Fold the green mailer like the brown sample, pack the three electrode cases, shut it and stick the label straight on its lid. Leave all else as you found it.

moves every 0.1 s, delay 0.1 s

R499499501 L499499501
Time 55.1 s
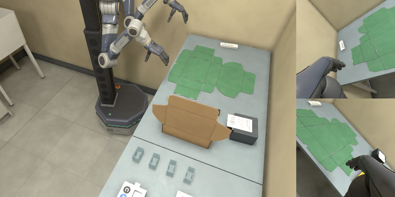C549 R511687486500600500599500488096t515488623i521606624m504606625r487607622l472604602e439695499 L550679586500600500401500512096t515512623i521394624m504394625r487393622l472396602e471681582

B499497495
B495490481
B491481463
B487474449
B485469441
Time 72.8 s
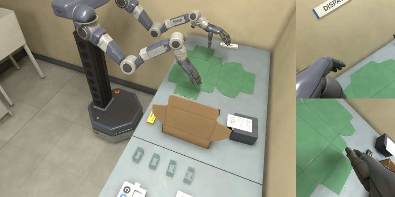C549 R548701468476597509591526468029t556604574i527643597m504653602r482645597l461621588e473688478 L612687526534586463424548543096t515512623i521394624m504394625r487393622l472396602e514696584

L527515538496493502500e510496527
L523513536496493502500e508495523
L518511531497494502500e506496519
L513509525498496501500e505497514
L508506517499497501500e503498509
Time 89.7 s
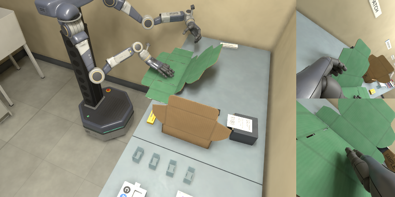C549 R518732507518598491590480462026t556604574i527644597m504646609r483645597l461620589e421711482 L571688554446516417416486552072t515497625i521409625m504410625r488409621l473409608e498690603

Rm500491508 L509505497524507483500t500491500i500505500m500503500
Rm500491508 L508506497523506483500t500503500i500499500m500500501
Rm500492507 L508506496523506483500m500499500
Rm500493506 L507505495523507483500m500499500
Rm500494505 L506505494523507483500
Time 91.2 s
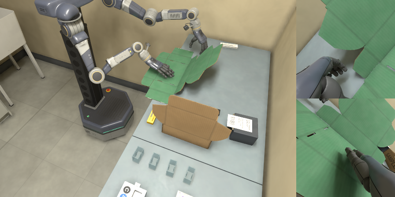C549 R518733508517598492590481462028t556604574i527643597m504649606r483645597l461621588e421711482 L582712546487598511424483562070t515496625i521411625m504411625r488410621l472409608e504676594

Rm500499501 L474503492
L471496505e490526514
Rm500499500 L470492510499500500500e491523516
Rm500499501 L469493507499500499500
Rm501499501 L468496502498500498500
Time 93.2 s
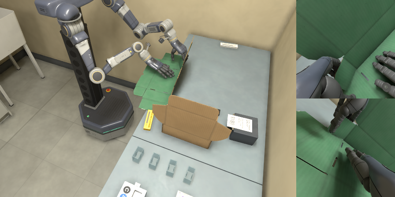C549 R518732507515599493591483461029t556604574i527643597m505652603r483645597l461620588e421711482 L548714521500600500419500558054t515486625i521411625m504423625r488422622l473424609e486701591

R513473494m500500501 L496492489502526502500t500498500m500504500r500504500
R507466490501500501500m498501499 L497494490501520501500t500497500
R491458488501501502500m498503497e513484487 L497497495t500492498i501507500m500501499r500498500l500498500
R478454483501500503500e506485483 L497500499500508500500t501478494i500515500m500504498
R473456477501498504500m499502498e500487482 L498504499501516499500t503466487i500522498m500508497
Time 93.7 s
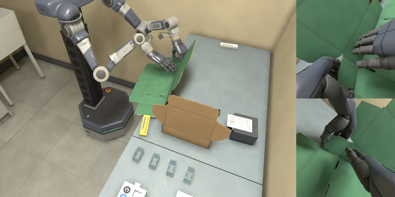C549 R518714503513599494591486460029t556604574i527643597m505652603r483645597l461620588e430704478 L547712517498600503443496582039t515476624i521415625m504428625r488426622l472424609e490696590

R472461470501496504500m500501499e494489480 L500507498501522498500t503471488i500518498m500508498
R473466465501495503500e489490479 L501508497501525498500t501485495i500514498m500511498r500502500l500502500
R474474459501494504500e485491479 L501508497501525498500t498504504i500506500m500506501r500509500l500509500
R477484453501493506500e482492480 L500508497502525499500t497514507i500502500r500510500l500510500
R482490449502492506500e482491481 L500507496502525499500t496516507i501498500m500499502r500510500l500509500
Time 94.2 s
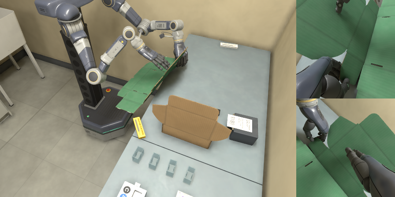C549 R504696483506600496595493469029t556604574i527643597m505653602r483645597l461620588e425698467 L547716516502600506482495598000t518452618i520433624m504441623r488430622l472428609e493693590

R488492447502492506500e486487481 L501507496501525498500t497513505i501495501
R493494458501494505500 L501509497500519498500t499515503i500499502m500490502r500496500l500496500
R497497481500497502500 L500511499500509499500t500514501i500497501m500488501r500491500l500491500
L499509501i500499500
L499504502
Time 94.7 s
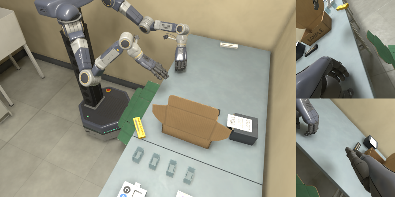C549 R500693463498600499598502479029t556604574i527643597m504653602r483645597l461620588e419693458 L548721513506600506514493599031t515476624i521429626m504430625r488430622l472427609e497686586

hold
hold
hold
R500500500 L499501501
R502506500502500504500 L499510502
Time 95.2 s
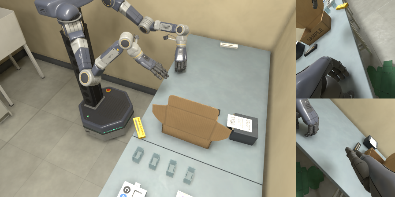C549 R500693463498600499598501479029t556604574i527643597m505653602r483645597l461620588e419694458 L548722514506600506514493599036t515479624i521428625m504428625r488427622l472425609e496686586

R504511499503500507500 L499518503
R504508500502500505500 L499518504
R502503500 Li500497501
Li500496502
Li500495503m500498501
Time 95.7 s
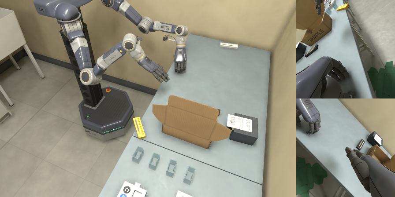C549 R501696463491600502597509479029t556604574i527643597m504653602r483645597l461620588e421692458 L548723513507600503514496599033t515479624i521431623m504429625r488427622l472425609e496687586

Li500494503
Li500493503
R502500500 Li501492503
R503500500 Li501491503
Li501490502
hold
Li500489502
Li500489502m500501500
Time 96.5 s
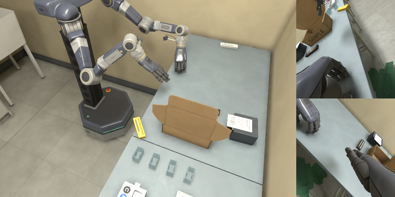C549 R501696463491600502597509479029t556604574i527643597m505653602r483645597l461620588e421692458 L548723513507600503514497599035t515479624i521431625m504427626r488427622l472425609e496687586

Rt503498501i500498501l500500499 Li500488502
Rt519481512i498490510m500493506r500498502
Rt521452530i496478519m500479516r501489511l501500500 Li501487502
Rt499424544i495470522m499464520r503478517l505496504
Rt456411539i497478515m499465515r504470519l508491509 Li501487502
Rt446430521i498483509m500477508r503475513l509488509 Li500486502
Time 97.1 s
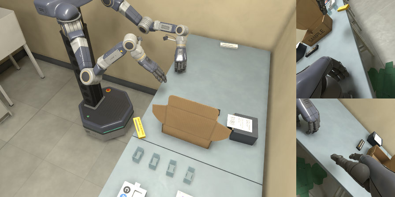C549 R501696463491600502597509479052t576560604i523623616m504632618r484634608l463617592e421692458 L548723513506600503514497599035t515479624i521430625m504428626r488427622l472425609e496687586

Rt459458504m500488503r502484507
Rt483481497m500495501l503495504
Rt489493498l501499501 Li500485502
Rl501499501
R491503499502501501500 L499507503t500502500i501482501m500498499r500498500l500498500
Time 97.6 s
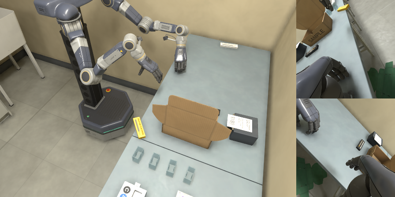C549 R501696463491600502597509479096t520488623i521606624m504607626r487607622l472605602e421692458 L548723513506600503514496599035t515479624i521430625m504428626r488427622l472425609e496687586

R471508496504502504500t499500500 L499488503m500498500
R457512494505503506500 L496472503500496500500i501483500m500498500
R451513494505504505500 L489462507493490500500i500502499
R451514495505504505500 L480468516488485502500i499511499
R455516495505503506500e468510504 L472476522486484503500i499512500
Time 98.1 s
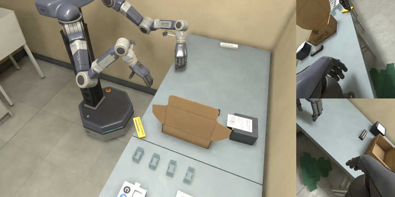C549 R485702460485598509596517476096t515488623i521606624m504607626r488607622l472604602e411699460 L547713515505600501507499600046t514480624i522413626m504426625r488425622l472423609e496689589

R458518493505503507500e462502497 L468485526486483502500i500508500
R458521489506503508500e458498495 L466493527486483500500
R458523488507504508500e457495496 L464501528486483498500
R459524488507505508500e457492497 L464508529488484496500
R460525489507505508500e458489498 L465514529489486495500
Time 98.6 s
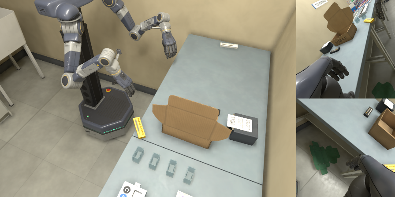C549 R461712454473594521591532472096t515488623i521606624m504607626r488607622l472604602e389701460 L529706527510596475475526593040t514481624i521426626m504426625r488425622l472423609e474712603

R461527488507504509500e464490502 L468521529490487495500
R462529487507504509500e474498509 L476519523493490496500
R463530487507505508500e481504513 L488510511497495498500
R465531487507505508500 L498504503
R466532487507504508500
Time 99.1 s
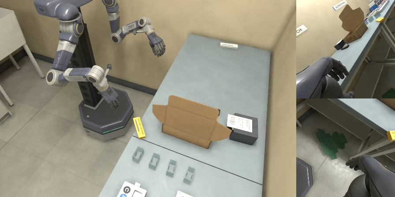C549 R439728447461585536581550470096t515488623i521606624m504607626r488607622l472604602e371699462 L515714538524590464460543581040t514481624i521426626m504426625r488425622l472423609e440723610

R467533487507504508500
R467534487507505508500
R468535486506504508500
R470536485506504508500
R472537485506504508500e502496494
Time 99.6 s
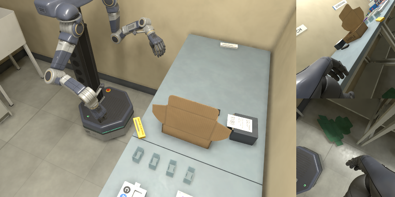C549 R420746439452572551569566472096t515488623i521606624m504607626r488607622l472604602e367701467 L515714538524590465460542581040t514481624i521426626m504426625r488425622l472423609e440723610

R473538485506504508500e505495491
R478531488504503506500
R489515495
R497502500500500500500
hold
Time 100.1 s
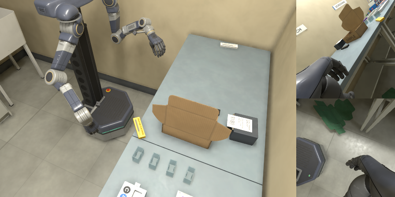C549 R408763432448560560559577475096t515488623i521606624m504607626r488607622l472604602e369699464 L515714538524591465460542581040t514481624i521426626m504426625r488425622l472423609e440723610

hold
hold
hold
L500499502
R499499501 L500499503
hold
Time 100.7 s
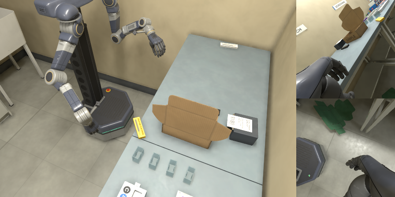C549 R408763432448560560559577475096t515488623i521606624m504607626r488607622l472604602e369700464 L515714538524591465460542581040t514481624i521426626m504426625r488425622l472423609e440723610

hold
hold
R500500500 L499501501
R500502500 L499503501
R500505501e500506499 L500505501e501506500
R499508502e499511500 L500508501e503511500
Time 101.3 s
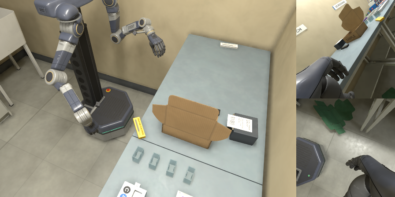C549 R408764432448560560559577475096t515488623i521606624m504607626r488607622l472604602e369700464 L515715539524591465460542581040t514481624i521426626m504426625r488425622l472423609e440723610

R499511501e499513500 L500512501e502514500
R500514501e500515499 L500514502e501516500
R500517501e500518499 L499518502e500519500
R500520501e501521500 L499520501e500520500
R500523501e502521500 L500523501e498520500
